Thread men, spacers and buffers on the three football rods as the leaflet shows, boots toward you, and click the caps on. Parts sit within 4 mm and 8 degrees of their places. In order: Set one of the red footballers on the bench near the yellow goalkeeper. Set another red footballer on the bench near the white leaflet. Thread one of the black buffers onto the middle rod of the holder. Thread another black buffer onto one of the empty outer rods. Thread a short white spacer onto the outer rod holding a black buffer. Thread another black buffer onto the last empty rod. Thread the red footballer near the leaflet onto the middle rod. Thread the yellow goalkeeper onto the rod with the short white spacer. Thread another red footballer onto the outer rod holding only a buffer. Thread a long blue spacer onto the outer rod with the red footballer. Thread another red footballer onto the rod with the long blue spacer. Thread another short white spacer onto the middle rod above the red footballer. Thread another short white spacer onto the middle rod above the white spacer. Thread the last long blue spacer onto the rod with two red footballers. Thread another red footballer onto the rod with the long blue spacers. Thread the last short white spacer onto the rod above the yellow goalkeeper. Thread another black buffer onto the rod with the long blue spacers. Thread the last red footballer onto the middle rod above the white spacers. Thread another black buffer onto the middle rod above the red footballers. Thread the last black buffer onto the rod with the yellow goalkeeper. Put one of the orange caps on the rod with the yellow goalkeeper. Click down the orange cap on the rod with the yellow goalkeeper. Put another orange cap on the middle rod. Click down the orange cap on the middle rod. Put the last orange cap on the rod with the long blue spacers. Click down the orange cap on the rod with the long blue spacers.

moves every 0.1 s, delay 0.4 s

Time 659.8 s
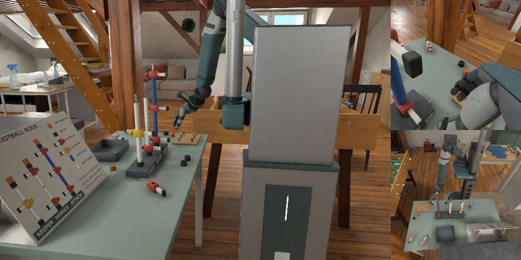C516 R479591595453587489490507599044t515517624i521576625m504576625e532462548

R490510555503504501500
R490511554503503501500
R490511553503503501500
R489510550
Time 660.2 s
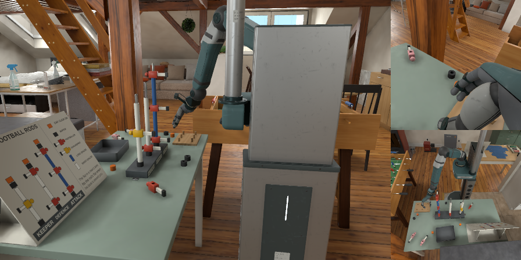C516 R476595618451587494497505600044t515517624i521576625m504576625e532474556

R490509546502502500500
R492507536502502501500
R495505526502501501500
R498502514
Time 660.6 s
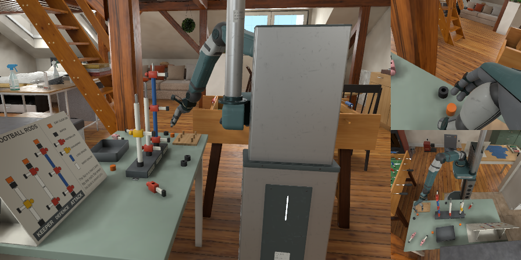C516 R471600640451587498501502600044t515517624i521576625m504576625e532489563

hold
hold
R500500500
hold
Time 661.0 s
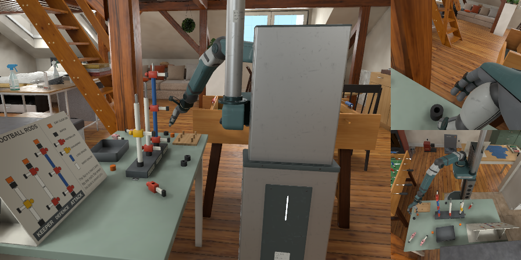C516 R469602651450587501503501600044t515517624i521576625m504576625e533500566

hold
R490505501500499500500
R481512503500498500500
R481522503500498500500
R488528502t500506500i500495500m500495500
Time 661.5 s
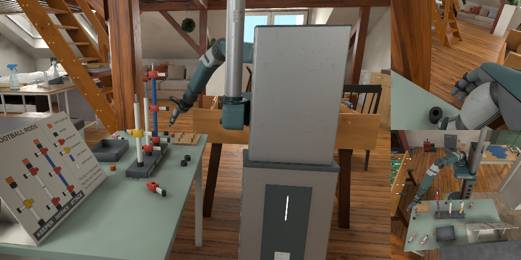C516 R469602652450587501503500600044t515517624i521576625m504576625e533500566

R495527501
R498521500t500506500m500495500
R500512500t500505500i500496500m500495500
Rt500504500i500496500m500495500
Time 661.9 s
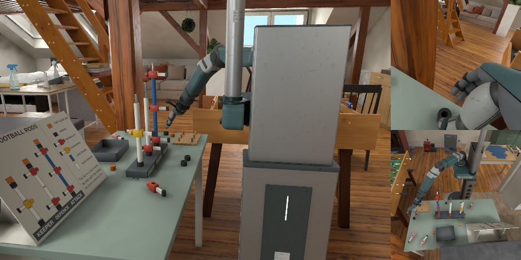C516 R463609653450587500500501600044t515517624i521576625m504576625e530513566

Rt500504500i500496500m500495500
R500501500500500500500t500504500i500496500m500495500
Rt500505500i500496500m500495500
Rt500505500i500496500m500495500
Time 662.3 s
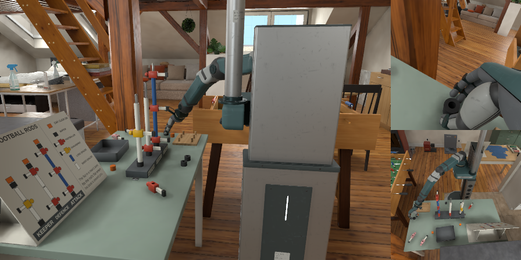C516 R462616653450587500500500600029t515525624i521570625m504569625e531520565

R500501499t500501500i500499500m500499500
Rt500507498i500497499m500498499
Rt501513496i500493498m500496498
Rt501517495i499491497m500494498
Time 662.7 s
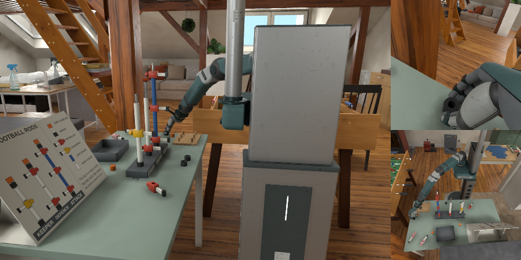C516 R462616653450587500500500600023t515528625i521566626m504565626e531520565

Rt501515495i499491497
Ri499490497m500493498
R500499499
R500489499
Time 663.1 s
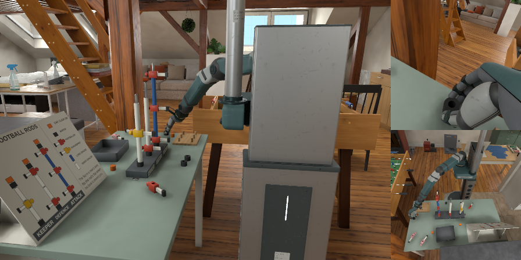C516 R462616653450587500500500600020t516530624i521565625m504565625e531520565

R500476498
R499461494500499500500t500510497i500494498m501495498
R499453487
R499448481500498500500t500511497i500493498
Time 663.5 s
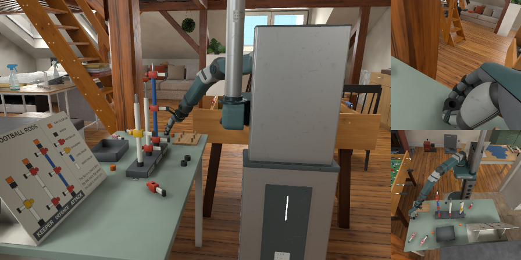C516 R462615653450587500500500600020t516530624i521565625m504564625e530518566

R499447478500498500500t501513497
R498447475500497500500t501515496i500492498m500494498
R497448473t501516496i499491498
R497448472499497499500
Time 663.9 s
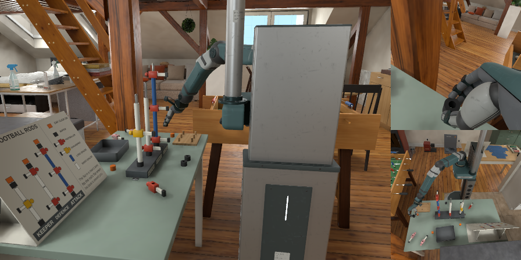C516 R462597648450586499499500600020t515529624i521564625m504564625e530497564

R497448472499497499500t501515496
R497449472500497499500
R497449471500497500500
R497450470499497500500
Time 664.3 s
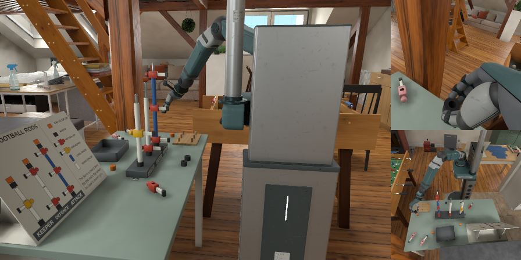C516 R461575638450586498495500600020t515530624i521565625m504564626e532474556

R497450470499496499500
R496450470500496499500
R497450470500496500500
R497450469500496500500
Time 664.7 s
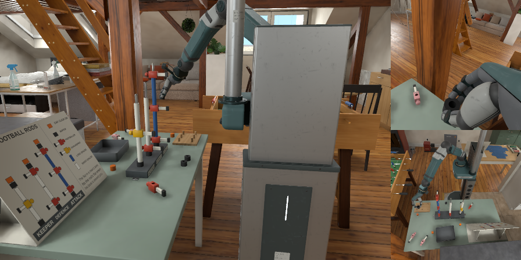C516 R460554626450586496491500600020t515530624i521565625m504564626e536457546

R497450468499496500500
R496451468499496500500
R496453467500495500500
R497454466500495500500
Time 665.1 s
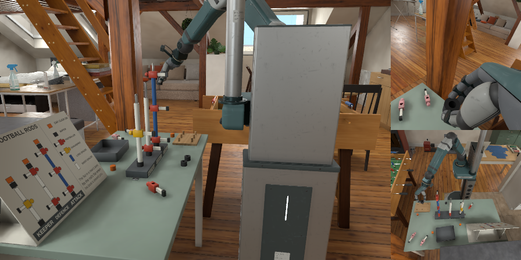C516 R459533614450587493485499599020t515530624i521565625m504564626e543444533

R497456464499495500500
R497462464499495500500
R496471466500495500500
R497487472500495500500
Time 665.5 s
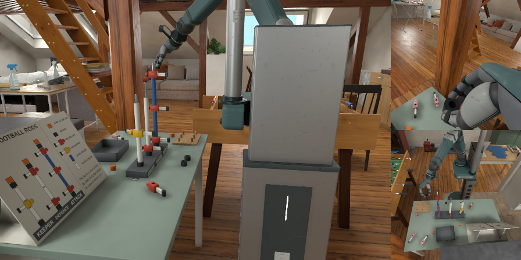C516 R458513600451586490479499598020t515530624i521565625m504564626e551435521

R497502479t500510497i500494498m500495498
R497513488499498500500
R498517495
R500512498
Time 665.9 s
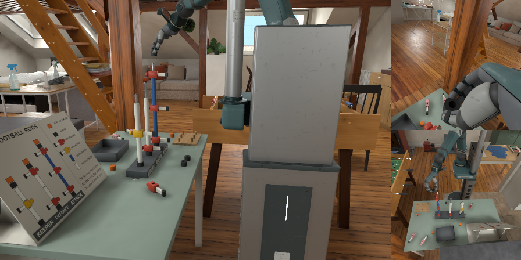C516 R457501587452586487473499596020t515530624i521565625m504564626e557430512

hold
hold
hold
R499500501
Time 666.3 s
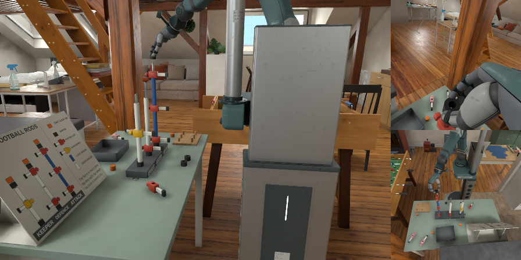C516 R456507583452586485471500596020t515529624i521564625m504564625e556431512

R499502501
R500503501
R500504501
R500505501
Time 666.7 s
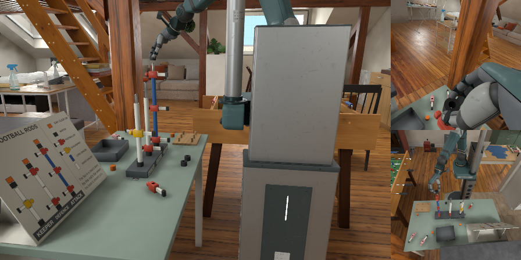C516 R456507583452586485471500596020t515529624i521564625m504564625e556431512

R500505501
R500505501
R500505500
R500505500
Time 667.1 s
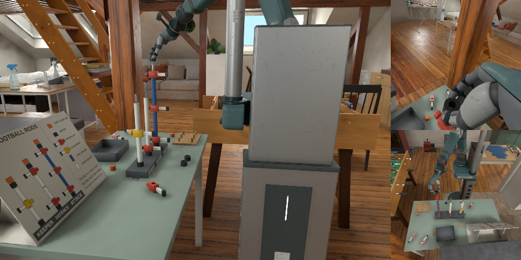C516 R456508584452586485471500596020t515529624i521564625m504564625e555431513

R500505500
R501505500
R500505500
R500505500
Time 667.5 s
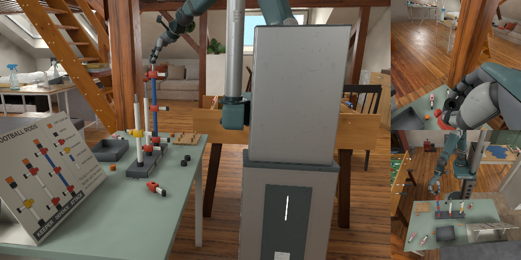C516 R456511584452586485471500596020t515529624i521564625m504564625e555431514

hold
hold
hold
R500506500
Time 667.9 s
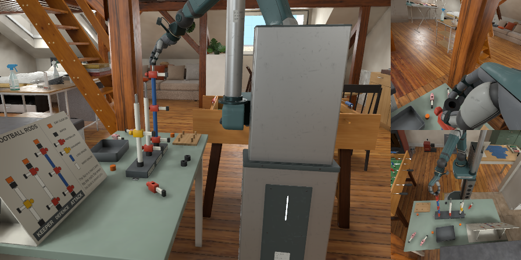C516 R456513584452586485471500596020t515529624i521564625m504564625e554432514

R501512500
R500514500
R500511501
hold
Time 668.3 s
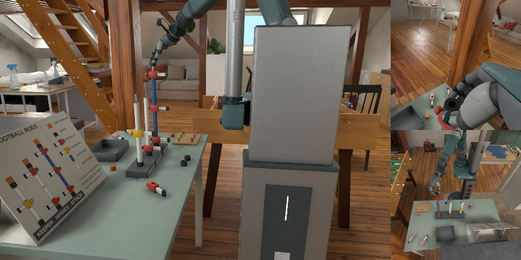C516 R456515584452586485471500596020t515529624i521564625m504564625e554432514

Rt500508498i500496499m500496498
R501500500t500503500i500499500m500499500
Rt500499500i500501500m500501500
Rt500497500i500503500m500504500
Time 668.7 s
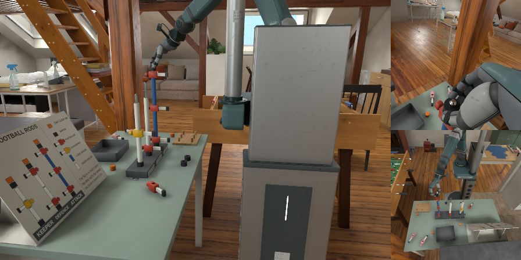C516 R456518584452586485471500596020t515529624i521564625m504564625e552432516

Rt500496500i500505500m500505500
Rt500490500i500511500m500511500
Rt500492500i500508500m500509500
Rt500495500
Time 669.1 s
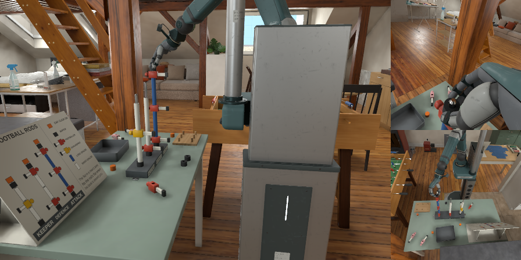C516 R456518584452586485471500596025t515526624i521566625m504566625e552432515

Rm501501500
hold
hold
hold
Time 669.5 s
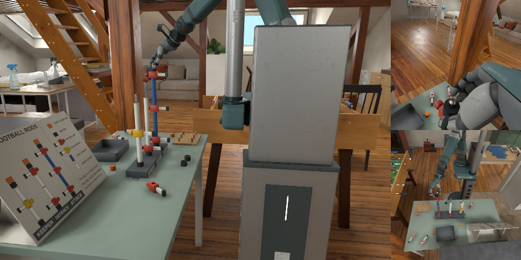C516 R456518584452586485471500596042t515518624i521575625m504576625e552432515

R511497503500501500500
R522494506501503499500t500499500i500501500m500502500
R534492506502502498500
R539493503503501496500t500495500i500505500m500505500
R539501498504499495500
R536512494505498496500t500495500i500505500m500505500
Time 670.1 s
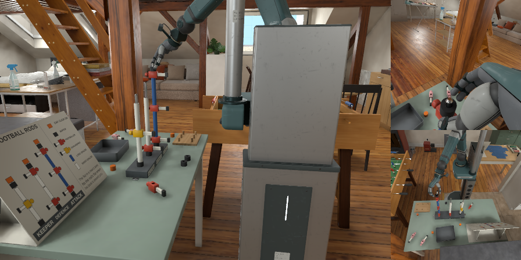C516 R460517585452587487473500596042t515518624i521575625m504575625e555431514

R530527491507496496500t500492500i500508500m500507500
R525539490508494496500t500495500i500505500m500505500
R520548487508493497500t500489500i500511500m500510500
R515551485508493497500t500495500i500504500m500504500
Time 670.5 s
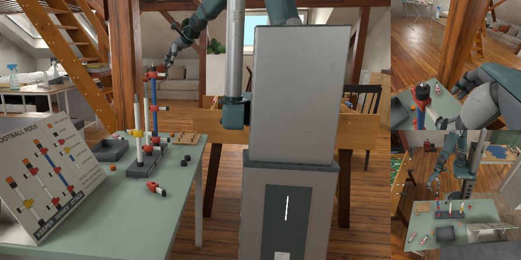C516 R476518584457590491472496596051t515514624i521580625m504580625e564428509

R511550483508492498500t500488500i500511500m500511500
R508546483507493498500t501495500i500505500m500505500
R506537485506494498500t501491500i500510500m500510500
R504527489505495499500
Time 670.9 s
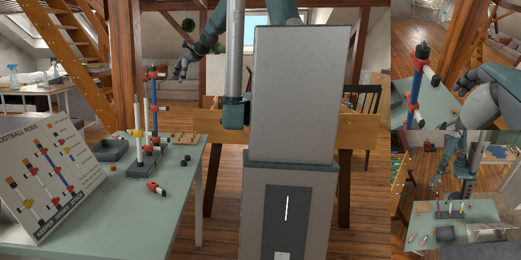C516 R485536579462592498463486592070t515504625i521590625m504589625e561429511

R502515494
hold
R500500499
hold
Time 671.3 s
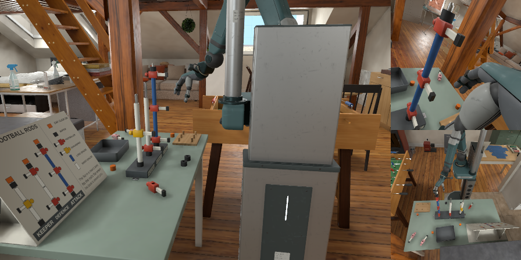C516 R487552573464593504454479586089t515495625i521600625m504599626e553433519

hold
B495500500
B486500500
B475500500
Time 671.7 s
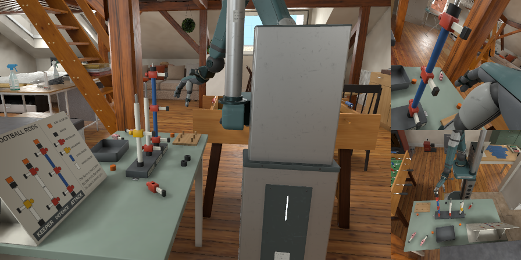C516 R488554572464593504454478586092t515494625i521601625m504600625e552434519

B465500501
B456500501
B449500501
B442500501
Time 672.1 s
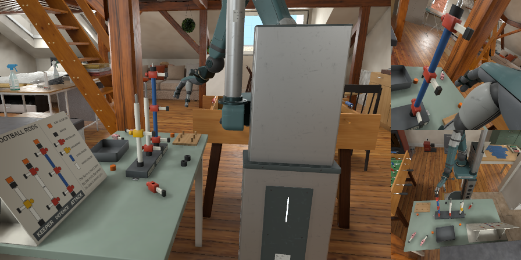C516 R487554567464593504454479586092t515494625i521601625m504600625e551434514

B436500502
B432500502
B430500502
B429500502
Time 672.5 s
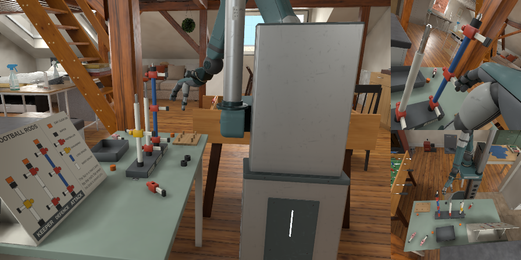C516 R483554547464593504453479586092t515494625i521601625m504600625e548434494

B430500502
B432500502
B436500501
B441500501
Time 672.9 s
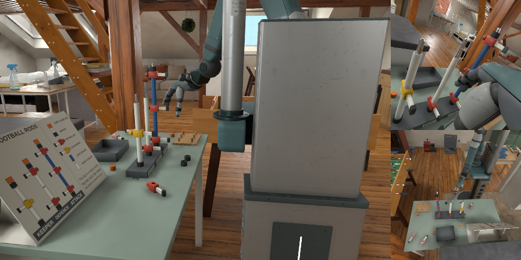C516 R478554517464593503453478586092t515494625i521601625m504600625e543434465

B448500501
B456500501
B465500501
B474500501
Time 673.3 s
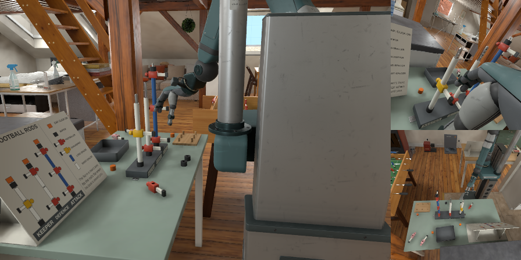C516 R473554490464593504453478585092t515494625i521601625m504600625e539434438

B484500501
hold
hold
hold
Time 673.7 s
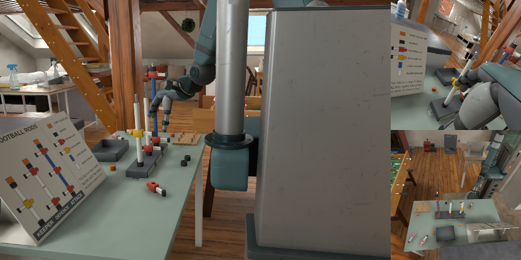C516 R471554474464593503452478585092t515494625i521601625m504600625e536434422

hold
hold
hold
hold
